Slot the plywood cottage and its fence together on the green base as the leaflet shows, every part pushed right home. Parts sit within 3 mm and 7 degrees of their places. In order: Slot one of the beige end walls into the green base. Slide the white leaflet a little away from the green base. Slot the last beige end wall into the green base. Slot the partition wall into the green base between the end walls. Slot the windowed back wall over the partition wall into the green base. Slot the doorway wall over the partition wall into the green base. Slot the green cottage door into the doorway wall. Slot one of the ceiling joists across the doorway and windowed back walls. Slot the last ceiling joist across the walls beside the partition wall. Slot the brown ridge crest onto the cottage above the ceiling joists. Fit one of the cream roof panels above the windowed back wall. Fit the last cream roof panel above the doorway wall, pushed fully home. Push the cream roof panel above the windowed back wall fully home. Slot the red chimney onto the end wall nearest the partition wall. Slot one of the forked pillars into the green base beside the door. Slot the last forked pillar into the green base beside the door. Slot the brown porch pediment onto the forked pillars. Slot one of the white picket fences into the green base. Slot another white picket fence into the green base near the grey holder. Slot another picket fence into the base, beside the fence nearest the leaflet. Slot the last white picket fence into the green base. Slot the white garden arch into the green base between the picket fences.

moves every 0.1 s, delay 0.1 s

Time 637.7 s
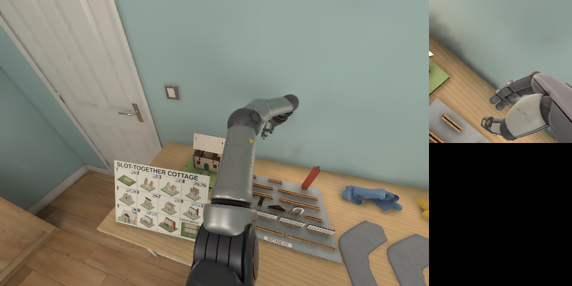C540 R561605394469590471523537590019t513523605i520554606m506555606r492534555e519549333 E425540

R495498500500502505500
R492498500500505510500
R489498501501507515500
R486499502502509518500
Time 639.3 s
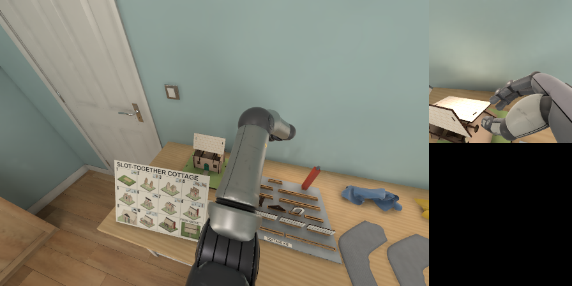C540 R538610398408539506524542588019t513523605i520554606m506555606r492534555e526547330 E425540

R468521500509510518500
R467523500509509516500
R469523499508508513500
R473521498506506510500
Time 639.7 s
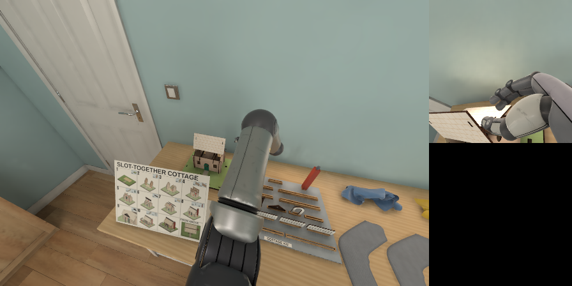C540 R528617399404517520525538589019t513523605i520554606m506555606r492534555e529548330 E425540

R478516498504504508500
R483512498503503505500
R489507499
hold
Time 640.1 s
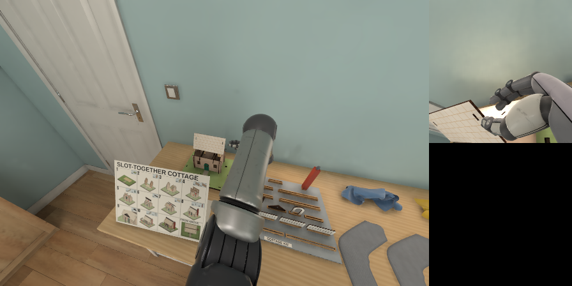C540 R521622398404507526527536589019t513523605i520554606m506555606r492534555e530552331 E425540

hold
hold
R495499501499500501500
R490500502
R486499503
